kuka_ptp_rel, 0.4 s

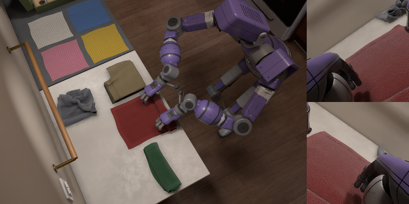R joints 98 34 -82 98 28 -67 73, 625 -80 845, 17 3 -99, 99 0 17, 42, tips 15 18 124, 21 75 126, 4 75 125, -13 75 122. L joints 79 27 -54 97 19 -75 53, 625 79 845, 16 -4 -99, -99 0 -16, 42, tips 15 -18 124, 21 -75 125, 4 -76 125, -12 -76 122. Torso joints 375. Base. Camera 961 620 2415, -20 -39 -90, -89 46 0

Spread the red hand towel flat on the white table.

R: PTP_REL {A1 0.19, A2 0.32, A3 0.40, A4 0.86, A5 0.18, A6 -0.55, A7 0.08}
R: GRIP(42.0)
L: PTP_REL {A1 0.15, A2 0.13, A3 0.15, A4 0.73, A5 -0.13, A6 -0.58, A7 0.05}
L: GRIP(42.7)
